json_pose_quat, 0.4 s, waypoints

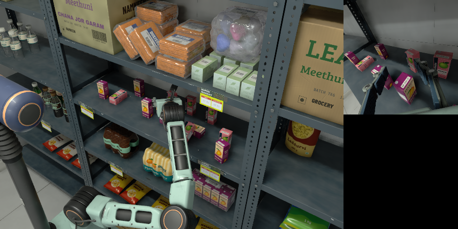R 545 29 1248, 66 65 -39, 70 -72 -1, 72. Base. Camera -366 -681 2021, 65 48 -59, 59 -81 -1
{"arm": {"position": [0.545, 0.029, 1.248], "rotation": [0.213, -0.774, -0.309, -0.510], "gripper": 0.072}, "base": [0.000, 0.000, 0.000]}

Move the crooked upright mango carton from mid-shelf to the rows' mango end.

{"arm": {"position": [0.537, 0.045, 1.245], "rotation": [0.333, -0.683, -0.470, -0.449]}}
